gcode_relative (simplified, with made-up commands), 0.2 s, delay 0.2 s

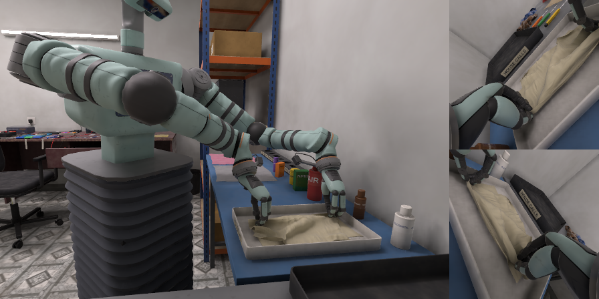R 454 72 24, 0 -1 -100, 91 -41 0, 0, tips 13 36 103, 19 46 105, 4 47 104. L 584 231 25, 0 0 -100, -71 70 0, 0, tips 13 -37 103, 18 -47 105, 4 -47 104. Base. Camera 717 -408 308, -60 77 -19, 79 62 1

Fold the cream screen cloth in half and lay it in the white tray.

T1 G91 G1 X-2.3 Y0.9 Z0.3
T2 G91 G1 X-2.4 Y0.7 Z1.0 A0.0 B0.0 C0.0 S0.3
